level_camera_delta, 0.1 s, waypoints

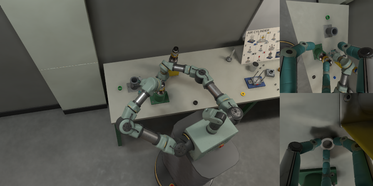R 226 1857 1089, 0 100 1, 89 0 -46, 27, tips 0 -21 146, 22 13 146, -15 8 146. L 48 1483 828, -24 87 43, -53 -48 69, 60, tips 0 38 147, 33 -19 147, -33 -19 147. Base. Camera 2692, 2 88 47, 100 -2 0

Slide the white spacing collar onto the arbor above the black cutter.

R499437497511500511486t500508497i489491495m508496496 L499500499500500500501t500501500i501500500m500500500 B499499500
